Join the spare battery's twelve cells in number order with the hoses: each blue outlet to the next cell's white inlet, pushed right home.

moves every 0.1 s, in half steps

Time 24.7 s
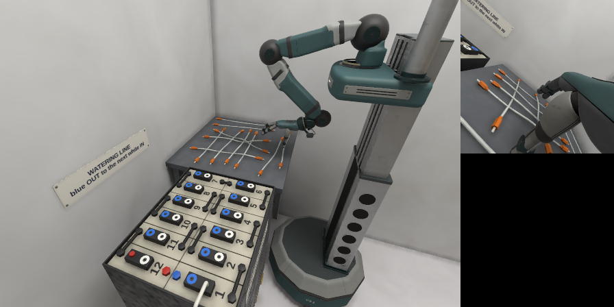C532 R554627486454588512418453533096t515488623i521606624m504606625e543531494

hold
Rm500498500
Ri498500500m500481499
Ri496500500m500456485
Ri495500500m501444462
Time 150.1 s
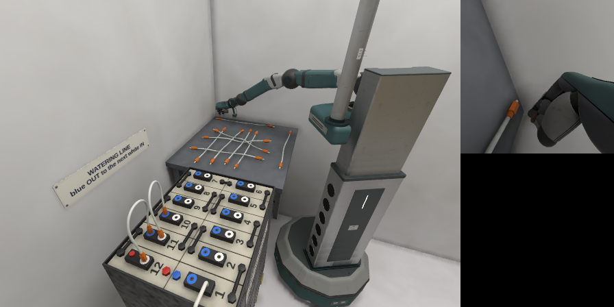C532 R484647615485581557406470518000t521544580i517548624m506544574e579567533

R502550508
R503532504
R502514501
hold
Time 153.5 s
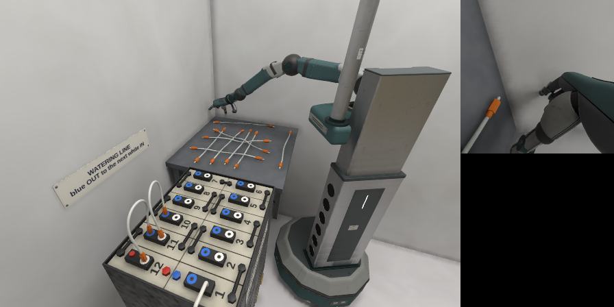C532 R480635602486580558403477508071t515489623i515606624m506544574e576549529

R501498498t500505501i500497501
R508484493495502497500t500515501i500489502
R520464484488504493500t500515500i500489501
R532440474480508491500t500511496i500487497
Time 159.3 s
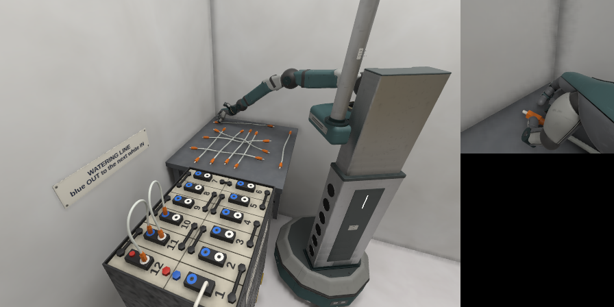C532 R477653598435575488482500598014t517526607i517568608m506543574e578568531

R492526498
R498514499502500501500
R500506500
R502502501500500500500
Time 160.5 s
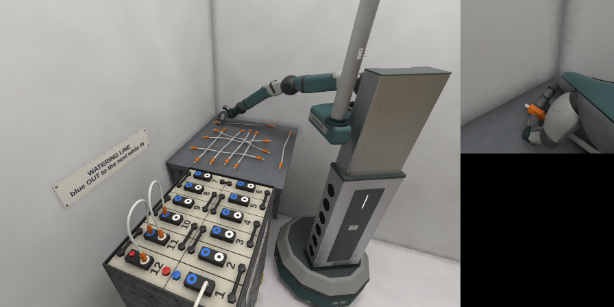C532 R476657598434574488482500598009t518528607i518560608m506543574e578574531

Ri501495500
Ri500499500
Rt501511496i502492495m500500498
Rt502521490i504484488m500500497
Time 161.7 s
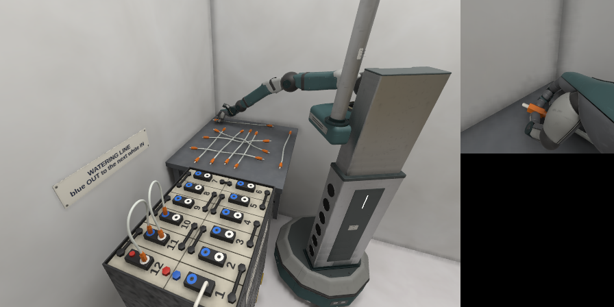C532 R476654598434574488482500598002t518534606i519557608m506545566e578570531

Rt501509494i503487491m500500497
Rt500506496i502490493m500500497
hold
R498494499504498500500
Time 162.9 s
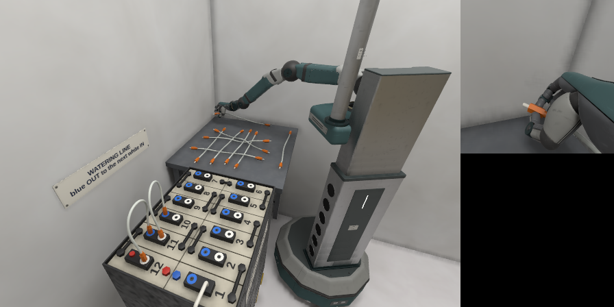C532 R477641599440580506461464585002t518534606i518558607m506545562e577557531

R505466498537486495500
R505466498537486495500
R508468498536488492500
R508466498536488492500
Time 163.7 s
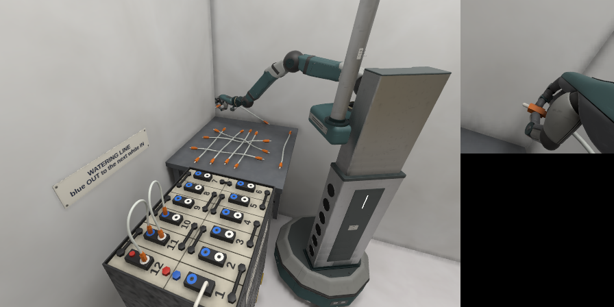C532 R481627600444574538444433549002t518534606i518558607m506545562e578546530

R508470498536494492500
R508470498538494493500
R508470498538496493500
R510470499539496491500
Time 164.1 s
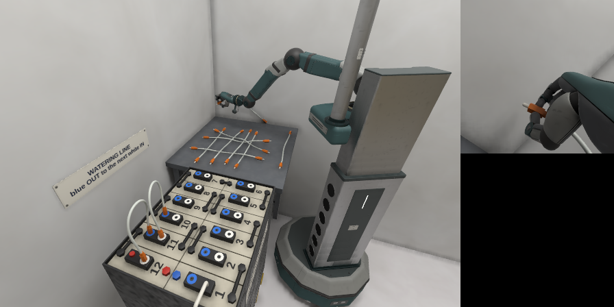C532 R483620600446564555439425527003t518534606i518558607m506545562e578543530

R509468500539498491500
R509468500539498491500
R510466499538500493500
R517456498538502493500
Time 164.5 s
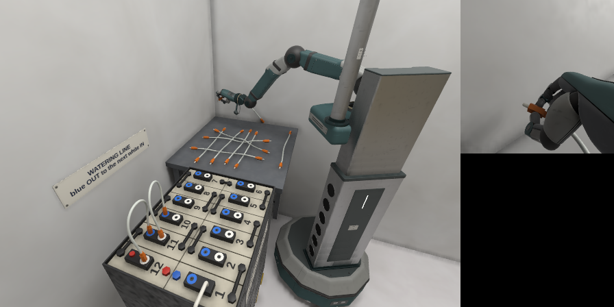C532 R485613600449549571435424506003t518534606i518558607m506545562e578540529

R525442495538504493500
R534426496536504492500
R542412493531506494500t501508495i502488493
R549402490526506494500t501511493i503486491
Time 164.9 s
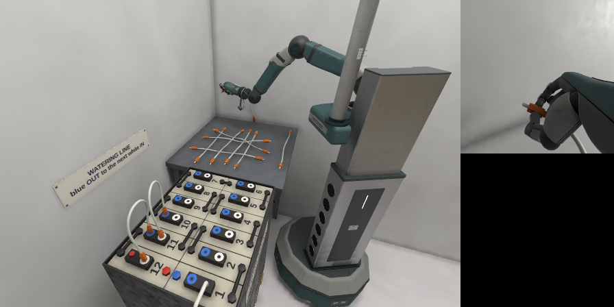C532 R492596599454533582431428491003t518534606i520558607m506545562e581530528

R552400485521506495500t502513492i503483489
R547408468516502495500t502516490i502481486
R538418443515498494500t503518489i504479485
R522436418511494492500t503520487i505478483
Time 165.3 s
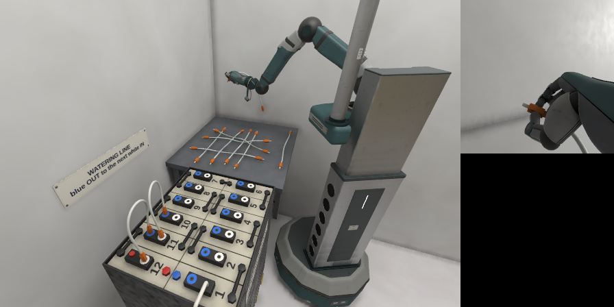C532 R501578591456525586428432483002t518534605i519557607m506545562e588512522

R507460399508490493500
R497480392506486494500
R488494389504484493500
R485498394501484494500
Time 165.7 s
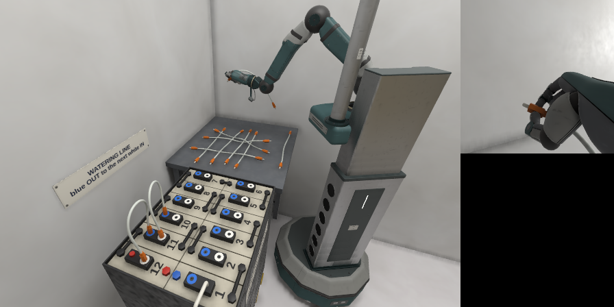C532 R500574569449523583427437473002t518535605i519557607m506545562e591503512

R485502406501486494500
R488500425502488496500
R490500447502492496500
R495500468501494498500
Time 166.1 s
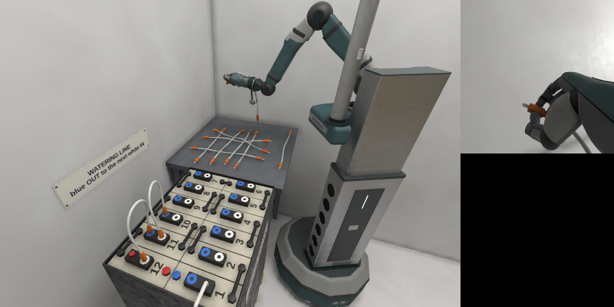C532 R498574555444524579428439467002t518535605i519557607m506545562e590500506

hold
hold
hold
R498500499
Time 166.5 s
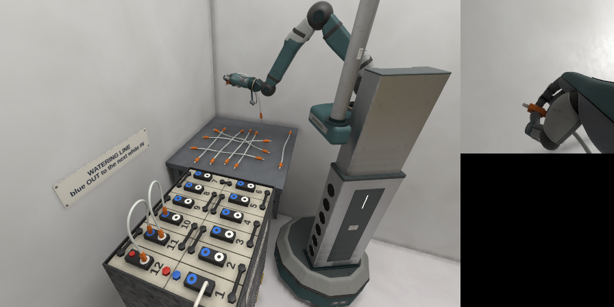C532 R497574554443524579428439466002t518535605i519557607m506545562e590500505

B495500502
B485500506
Rt503518488i505479484 B473500511
Rt502515491i504482487m500500499 B462499516
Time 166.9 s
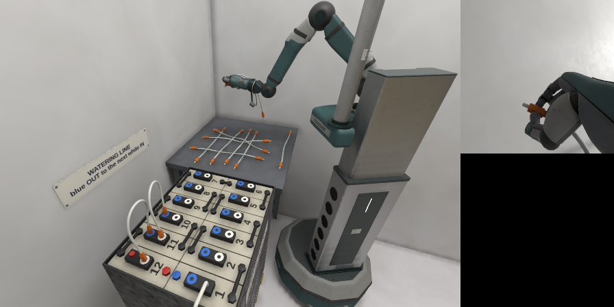C532 R496574544441524577429439465002t518535605i519557607m506545562e590500499

Rt501511493i503485490m500501498 B453499521
R501498498t501507496i503488493 B445499523
R502498496t501508495i503487492m500501500 B439499525
Ri503487492m500500501 B433498528
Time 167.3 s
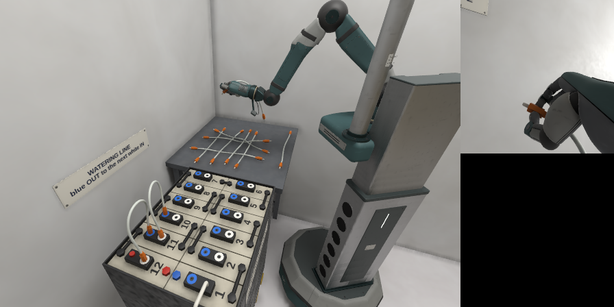C532 R493574511436524573431439460003t519534606i518557607m506546561e590500474

Rt500506496i502489494m500499501 B430498530
Rt500509495i503487492m500499501 B429498530
Rt501512493i504485490 B430498529
Rt501515491i504482488m500500501 B432498529
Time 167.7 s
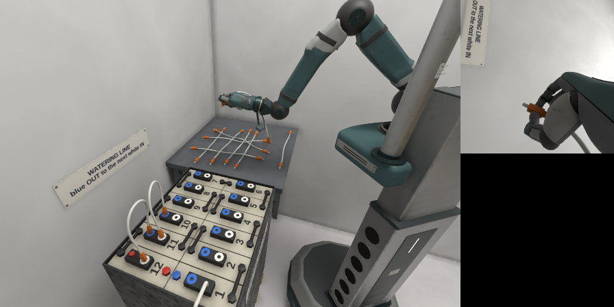C532 R493574468430524567435439454002t519534606i518557607m506545562e593500440

Rt502517489i505481485 B435498526
R500500500t502519487i505479483 B441499524
Rt502520487i506478483 B449499521
Rt502524485i506474481 B458499518
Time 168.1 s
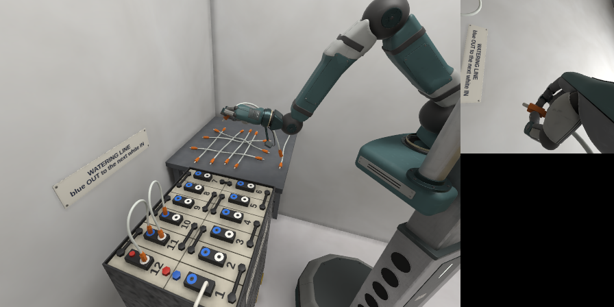C532 R496574434426524562439439450002t519534605i519557607m506545563e597500412

R500500504 B468499514
B479500508
B490500503
hold
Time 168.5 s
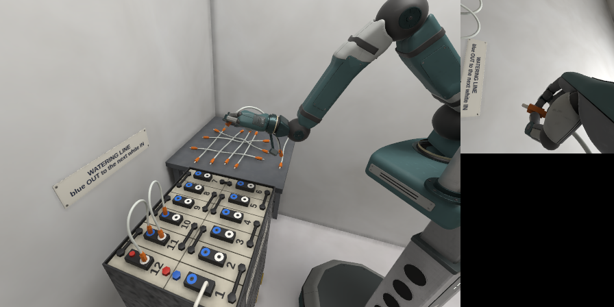C532 R498574424424524561439439449002t518534606i518557608m506545563e600499401

hold
hold
hold
hold
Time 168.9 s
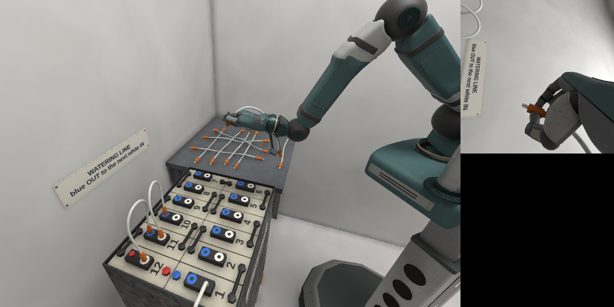C532 R497574424424524561440439449002t518534606i518556608m506545563e600499401

hold
hold
hold
R490502490500498500500
R476504480500496500500t503522485i506476480
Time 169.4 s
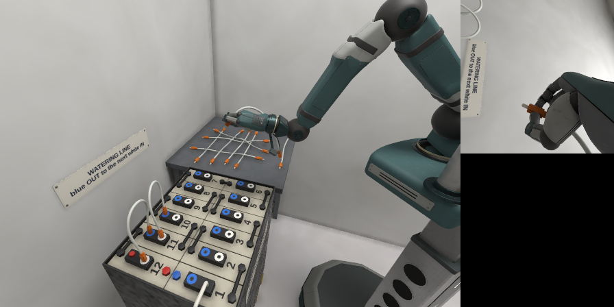C532 R497574423424524561440439448002t518534606i518556608m506545563e599500401

R458508464501492498500t502519488i505479484m500500499
R443510451503490499500t502520487i505477482
R430514439503488499500t503523485i506476480
R424516431503488499500t503524484i506475479m500500501
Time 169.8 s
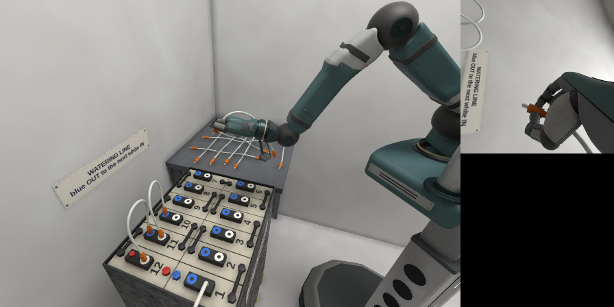C532 R485576414421523556443440444002t518534606i519557608m506545562e594505398

R419516427504488497500
R418516424504488497500
R418516424503488499500
R418518424503488499500
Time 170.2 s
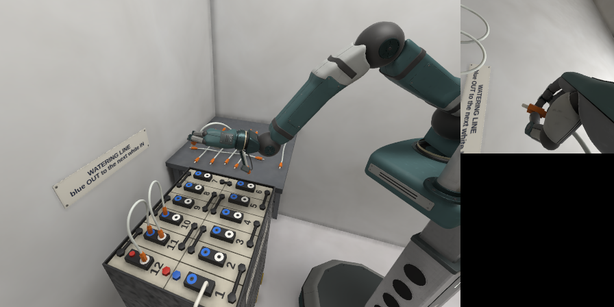C532 R468580400417523550447442438002t518534606i519557608m506545563e586515392

R419526427503490499500
R425538429504490497500
R438560442502492496500
R455580453503494495500
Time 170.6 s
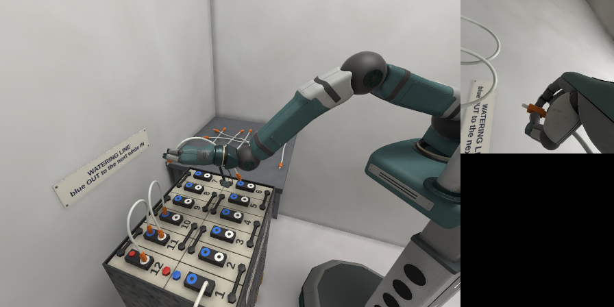C532 R453588387414523545450444434002t518534606i519557608m506545563e579530387

R476598473505496491500
R492606489506498489500
R503610499509500484500
R506606501510500481500
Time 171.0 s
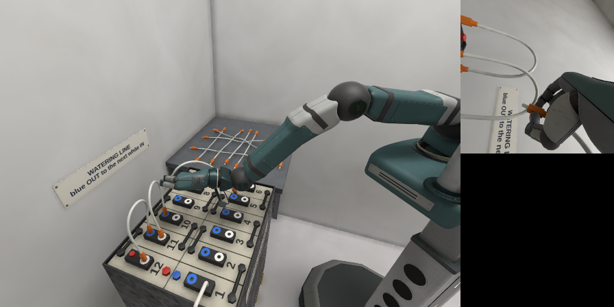C532 R450609384415528545447451431002t518534606i519556608m506545563e575546386

R505592503511500479500
R505576503510500478500t503522485i506476480
R503552504508500481500
R504532502504500488500t503524484i506475478
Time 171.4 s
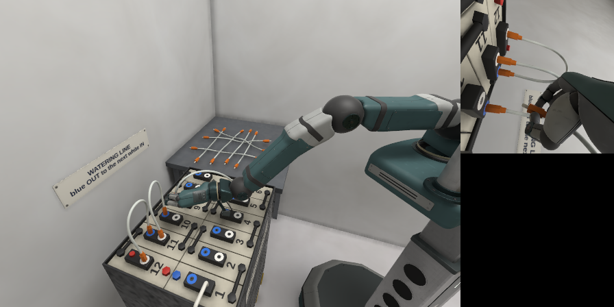C532 R451626385420536548441464428002t518534606i518557608m506545563e574553386

R502514501503500495500t503521486i506476481
R502506501t502518489i505479484m500500499
Rt502514492i504482487m500500498
Rt501510495i503485491
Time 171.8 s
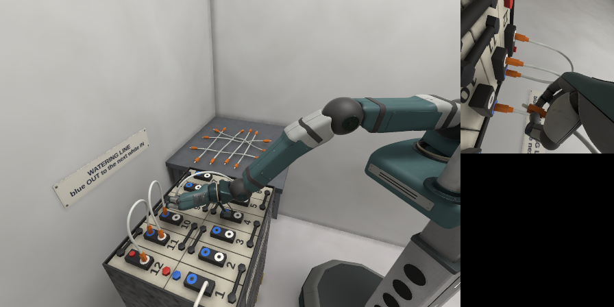C532 R451628385421537548440466428002t518534606i518557608m506545562e574554386

R501500498501500498500i503486491
R501506498504500493500m500500501
R501514498508498486500
R499522497511498479500
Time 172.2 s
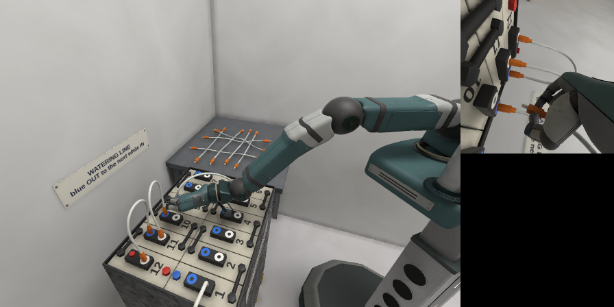C532 R451629385422540549439471426003t518533607i519556608m506545562e574554386

R500528496514496474500
R500530496514496474500t501512493i503485490
R500524496512496477500t502515491i504483487
R499518497507498483500i504483488
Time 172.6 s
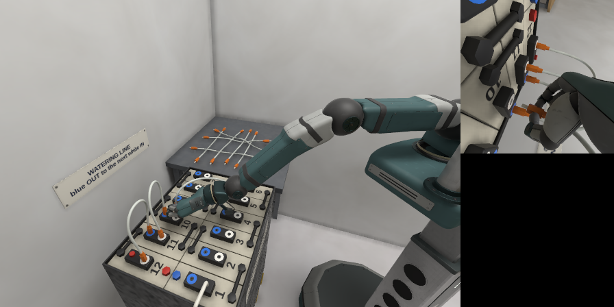C532 R451636384429548551437489423003t518533607i519556608m506545562e574555385

R501510498504498488500t501511494i503486491
hold
hold
R500500500
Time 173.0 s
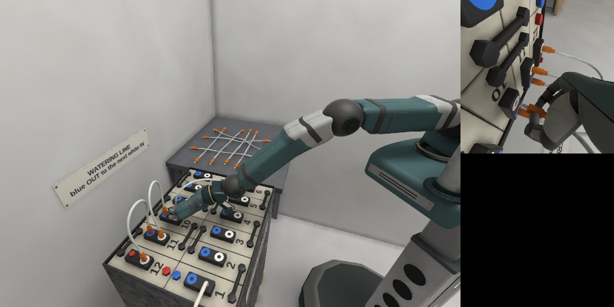C532 R451637384431550551438493422003t518533607i519556608m506545562e574555385

R500500500
R500500500501500498500
R497504501505498496500
R497508501506498494500
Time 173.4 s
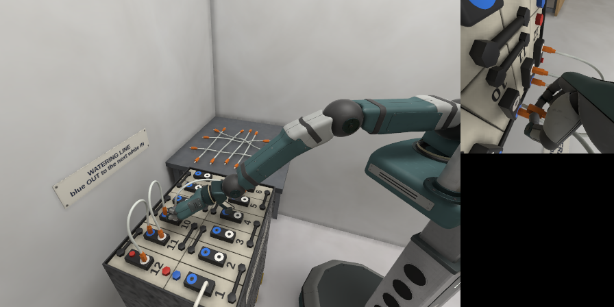C532 R451637384431551552438495422003t518533607i519556608m506545562e574556385

R497510501
R498508499
R500510500501500498500
R500508500
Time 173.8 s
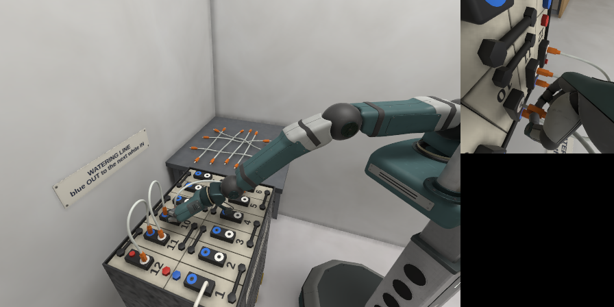C532 R450640384432551552438498421003t518533607i519556608m506545562e574558385

R500508500500500500500
R500506500
hold
R500504500t501512494i503485490
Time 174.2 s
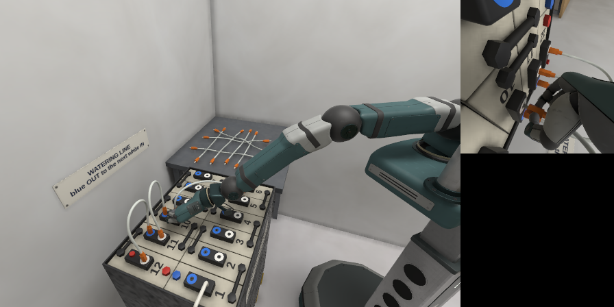C532 R450640384432551552438497421003t518533607i519556608m506545562e574559385

Rt502515492i504483488
Rt502518490i504481486
R502504501501500498500t503521487i505478482
R500504500506498489500t503524485i506476480
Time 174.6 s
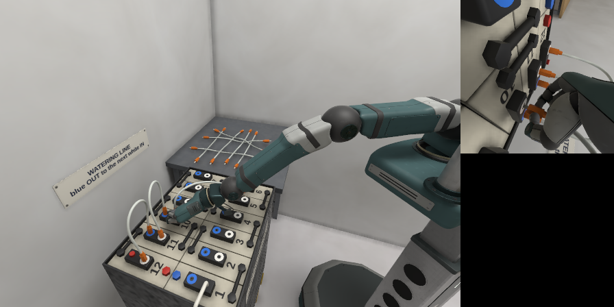C532 R450641384432551552438498421003t518533606i519556608m506545562e574560385

R498504499508496481500t503525484i506475479
R498506499506496485500
R500510500504498493500
R504514502
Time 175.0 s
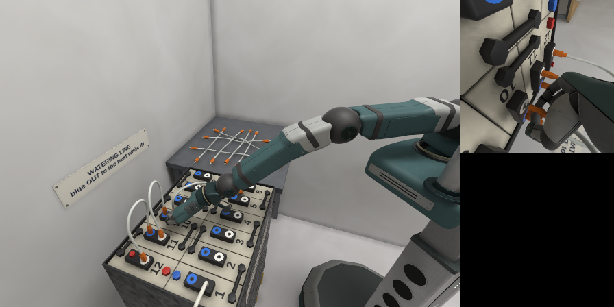C532 R450641383435555553440506420002t517534606i519556608m506545562e574561385

R506518501
R506522501
R507522504
R507524504
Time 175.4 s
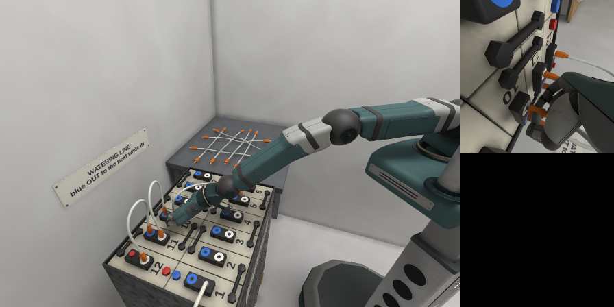C532 R450642383435555553440506420002t516534606i518557608m506545562e574562385

R507528504
R507530504t506524483i506475480
R507532504
hold
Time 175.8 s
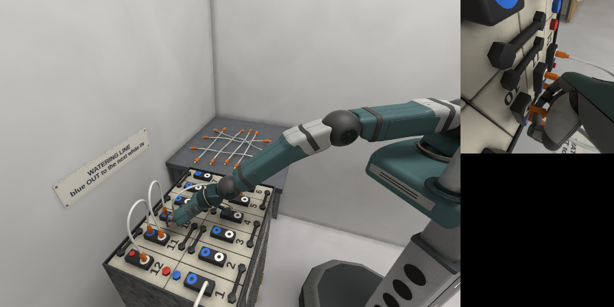C532 R450643383435554553440505420002t515535606i518557608m506545562e574563385

hold
hold
R504514502
R499502502
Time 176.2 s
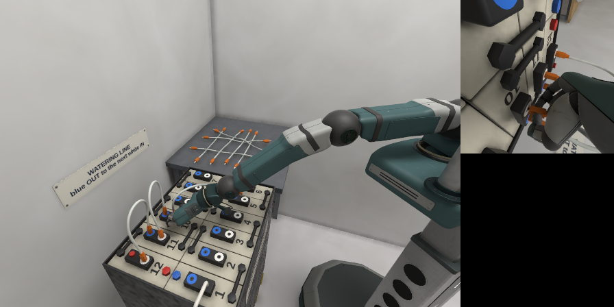C532 R450643383435555553440506420001t515535606i518557608m506545562e574563385

R497500501
hold
hold
R500500500500500500500
hold
